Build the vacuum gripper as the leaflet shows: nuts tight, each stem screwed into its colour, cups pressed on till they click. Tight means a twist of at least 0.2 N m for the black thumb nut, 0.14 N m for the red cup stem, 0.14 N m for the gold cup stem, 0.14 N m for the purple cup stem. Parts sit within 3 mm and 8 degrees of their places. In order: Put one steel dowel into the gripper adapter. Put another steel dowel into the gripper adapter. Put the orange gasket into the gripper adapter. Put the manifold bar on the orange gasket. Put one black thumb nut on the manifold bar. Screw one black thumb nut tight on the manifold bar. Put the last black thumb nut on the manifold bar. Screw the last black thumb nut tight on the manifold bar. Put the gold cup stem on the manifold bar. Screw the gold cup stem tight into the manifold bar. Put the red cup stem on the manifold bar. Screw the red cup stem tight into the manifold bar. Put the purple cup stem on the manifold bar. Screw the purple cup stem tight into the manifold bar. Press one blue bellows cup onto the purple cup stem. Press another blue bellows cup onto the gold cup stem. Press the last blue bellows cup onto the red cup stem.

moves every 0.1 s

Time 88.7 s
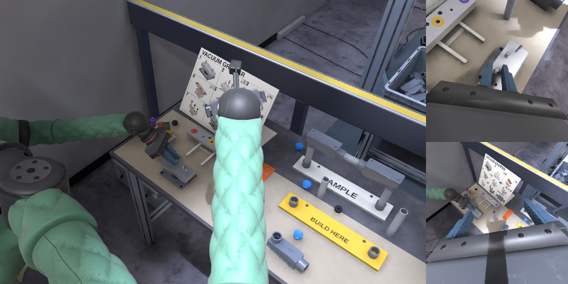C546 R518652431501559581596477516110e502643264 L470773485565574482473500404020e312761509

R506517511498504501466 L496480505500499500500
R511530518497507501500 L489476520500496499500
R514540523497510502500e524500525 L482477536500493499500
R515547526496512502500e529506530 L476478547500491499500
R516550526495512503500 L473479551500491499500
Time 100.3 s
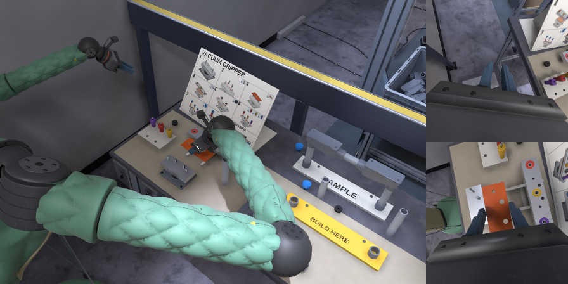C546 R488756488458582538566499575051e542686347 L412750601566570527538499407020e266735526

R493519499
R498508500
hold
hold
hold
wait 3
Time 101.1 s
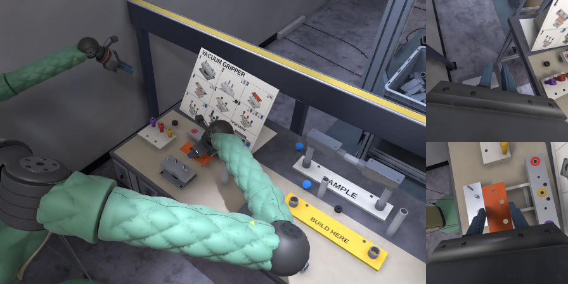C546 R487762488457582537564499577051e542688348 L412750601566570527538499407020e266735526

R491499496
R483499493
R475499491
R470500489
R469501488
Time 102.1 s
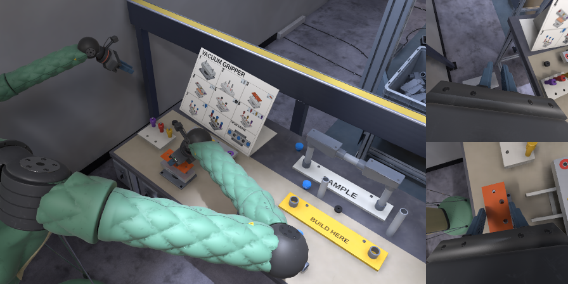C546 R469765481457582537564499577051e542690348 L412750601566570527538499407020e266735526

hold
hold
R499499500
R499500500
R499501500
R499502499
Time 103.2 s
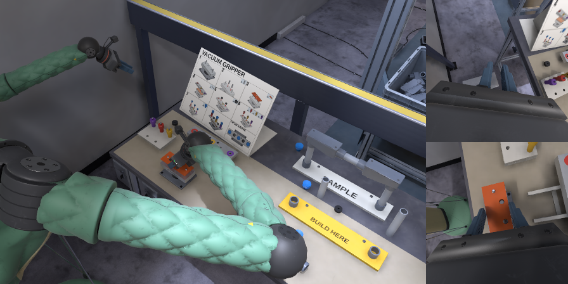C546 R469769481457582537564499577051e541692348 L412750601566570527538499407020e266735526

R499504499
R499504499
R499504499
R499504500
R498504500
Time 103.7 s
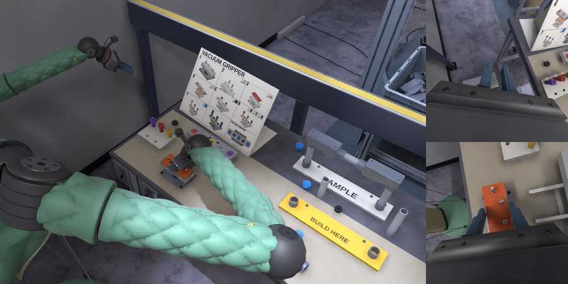C546 R469772481457582537564499577051e541693349 L412750601566570527538499407020e266735526

R498504500
R499503499
R499501499
hold
hold
R499499500500500499511
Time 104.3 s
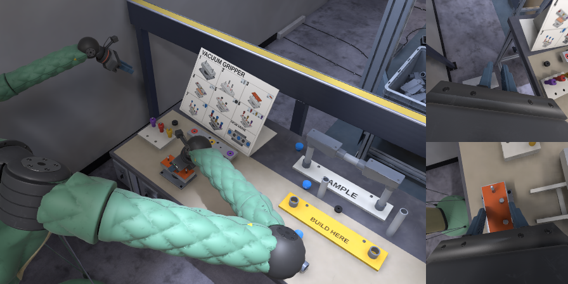C546 R469773481457583537564499577051e541694349 L412750601566570527538499407020e266735526

hold
R499498500
hold
hold
hold
R502490502500500501500
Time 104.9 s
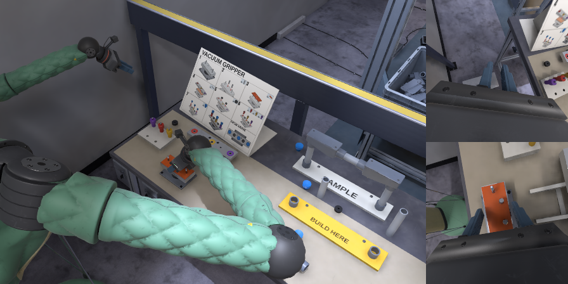C546 R469773481458583537564499577062e541694349 L412750601566570527538499407020e266735526

R507481508500500501516
R519478521501500502500
R531482533502500503500
R539486542503500503500e501504526
R541492544503500503500e500506531
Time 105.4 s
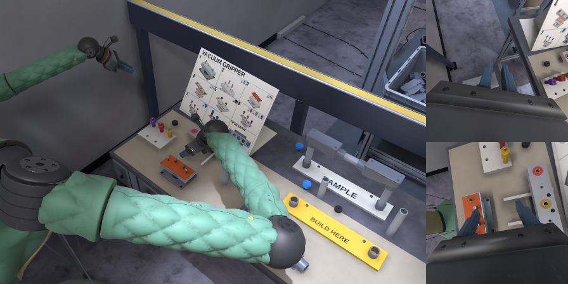C546 R484764497454580539564500577078e542692354 L412750601566570527538499408020e266735526

R543497546503500503500
R541504543503500503500
R535512537503500503500
R526517528
R515519516501501500500
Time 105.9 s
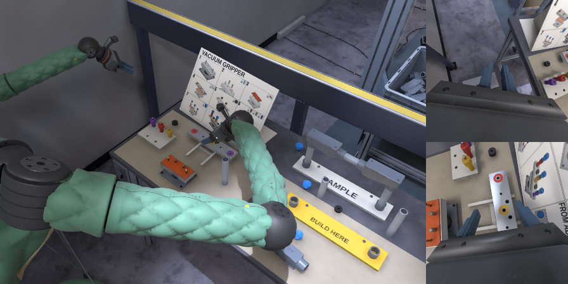C546 R502770516449575542564500577078e540699369 L412750601566570527538499407020e266735526

R507515507
R501509502
hold
hold
hold
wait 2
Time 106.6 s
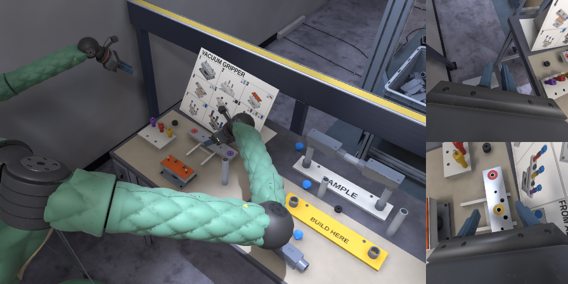C546 R503774518450575542564500576078e539702371 L412750601566570527538499407020e266735526

hold
R496505503500500500485
R493512506
R493516505
R496514502
R499508500
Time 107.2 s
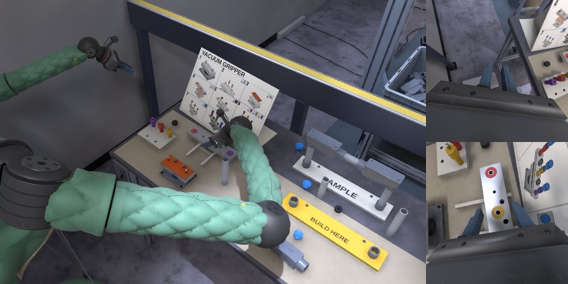C546 R501780519450575542564500577063e537705374 L412750601566570527538499407020e266735526

R500502499
R499499499
R499499499500500500460
R499499499500500500460
R499498500500500500460
hold
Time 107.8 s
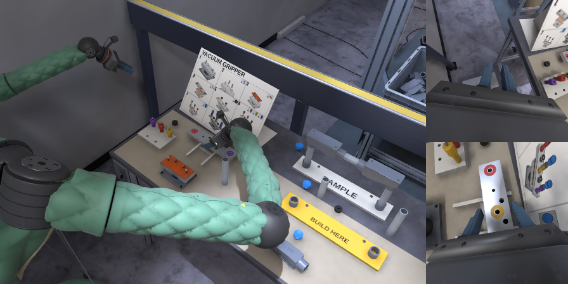C546 R502781519450575542564500577063e537706374 L412750601566570527538499407020e266735526

hold
hold
R499498499500500500460
R499498499500500500490
R499498499500500500490
R499498499500500500490
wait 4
R496489496
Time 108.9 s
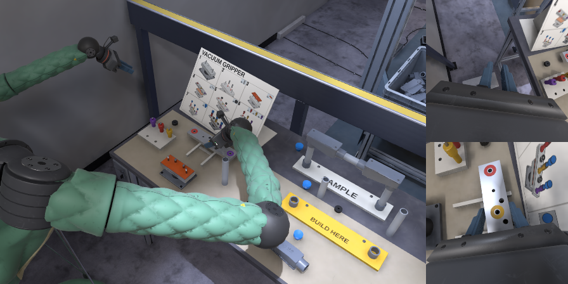C546 R502781519450575542564500577052e537706374 L412750601566570527538499407020e266735526

R492478491e504490498
R483469481
R474465470
R467469461
R462471456
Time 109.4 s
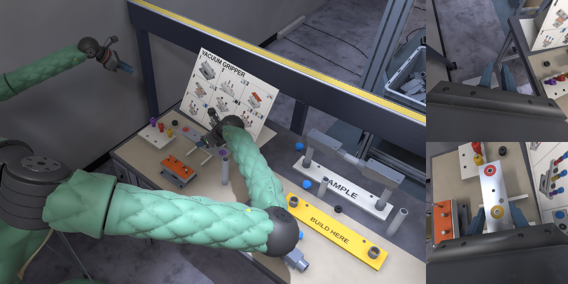C546 R492768507450576543565500576052e541697362 L412750601566570527538499407020e266735526

R460478454
R460483453
R462490457e501489475
R468497464
R478503475
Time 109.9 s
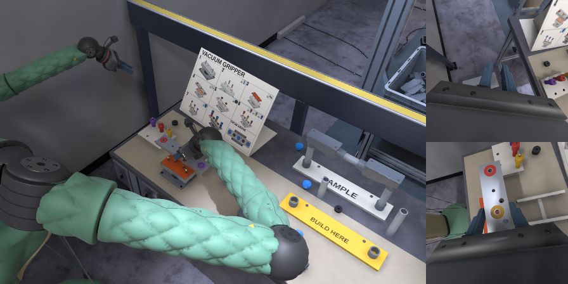C546 R472761485450575543565500576052e542690346 L412750601566570527538499407020e266735526

R486507485
R494505494
hold
R499498499
hold
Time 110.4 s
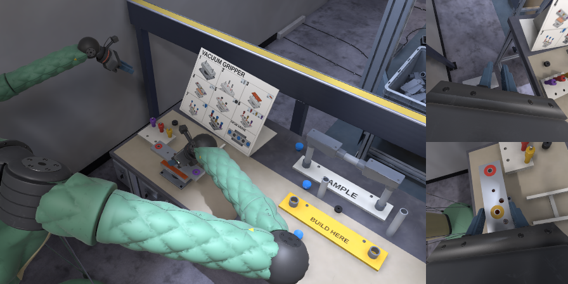C546 R469764481449575542564500577052e541690343 L412750601566570527538499407020e266735526

hold
hold
hold
R498500500
R498501500
R499502500
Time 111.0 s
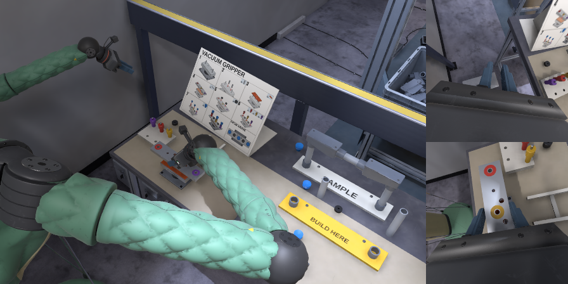C546 R469765481449575542564500577052e541691344 L412750601566570527538499407020e266735526

R499502499
R499503499
R499503499
R499504500
R499504500
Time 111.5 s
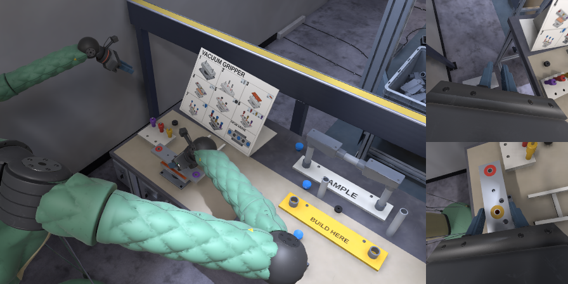C546 R469767481449575542564500577052e541692344 L412750601566570527538499407020e266735526

R499504500
R499503499
R498503499
R498503499
R499504500
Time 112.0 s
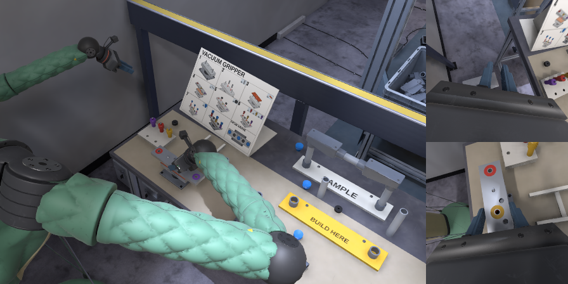C546 R469771481449575542564500577052e540693344 L412750601566570527538499407020e266735526

R499503500
hold
hold
R499499499500500500511
R499498500
hold
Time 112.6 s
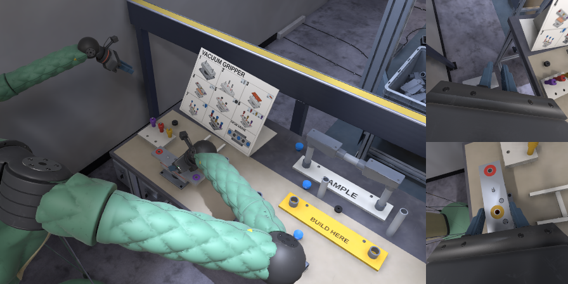C546 R469771481449575542564500577063e540693345 L412750601566570527538499407020e266735526

hold
hold
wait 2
R499488499
R501477498500500499487
R512466495498500497500
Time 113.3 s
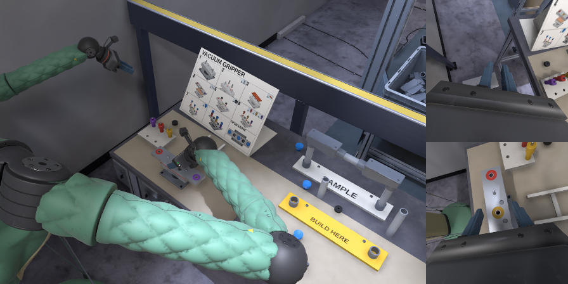C546 R469767481450575542564500577063e541692344 L412750601566570527538499407020e266735526

R526461491496499496500
R541461488496499495500
R551467485495499494500e502475484
R556472484495499494500e501477485
R559475483495498494500
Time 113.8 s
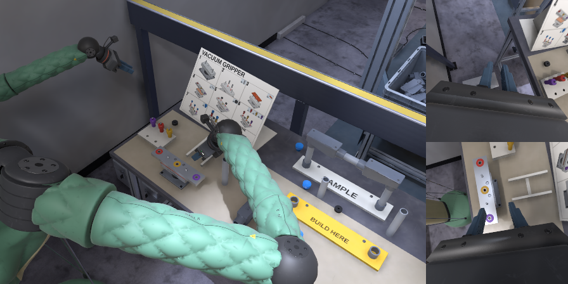C546 R495748474457584535563500578050e542678333 L412750601566570527538499407020e266735526

R559479482495498494500
R560481482495499493500
R561483482495499493500
R563485482495499493500
R562488482495499494500
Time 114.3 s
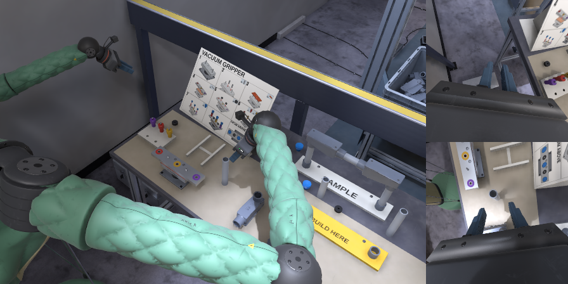C546 R529740464467591526561500579050e540671325 L412750601566570527538499407020e266735526

R563490482495499494500
R561493482495499493500e502497506
R561495482495499493500e503497509
R563498482495499493500
R562502482495499493500
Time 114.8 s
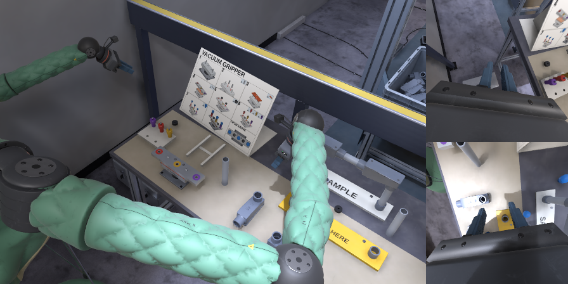C546 R563737455476596517559500580050e540668324 L412750601566570527538499407020e266736526

R563506482495499493500
R563509482495499493500
R560515482495499493500
R560520482495499492500
R557528484495499492500
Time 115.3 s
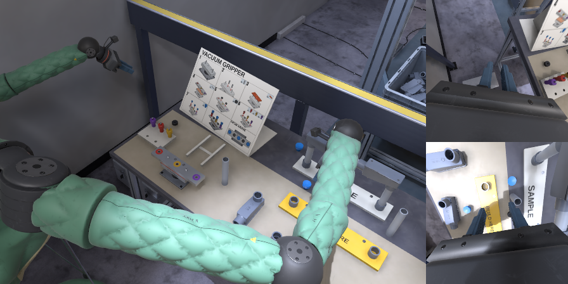C546 R596745445487599509558500582050e542671329 L412750601566570527538499407020e266735526

R551533485495499492500
R542537488496499493500
R531537491496499494500e503513527
R521535494497499495500
R514530496498499495500
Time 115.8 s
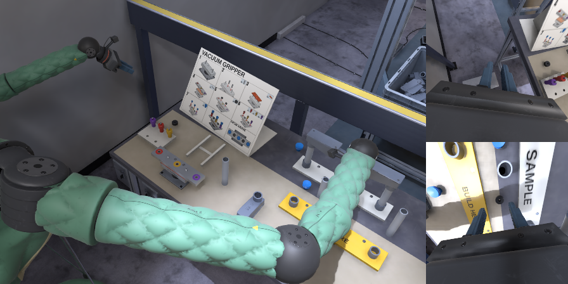C546 R615765440496600502556501583050e543676339 L412750601566570527538499407020e266735526

R508531496498499496500
R505527497498500497500
R503524499
R500518500500500499500
R499508500
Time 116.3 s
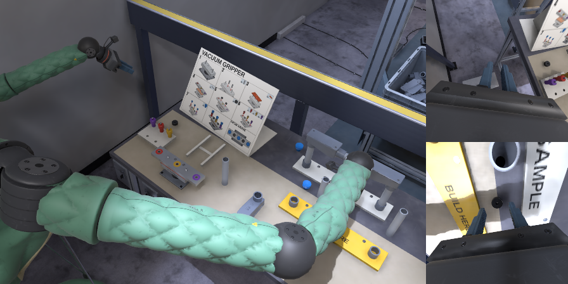C546 R618777439499600500556501583050e543682344 L412750601566570527538499407020e266735526

R499501499
R499498499
hold
hold
hold
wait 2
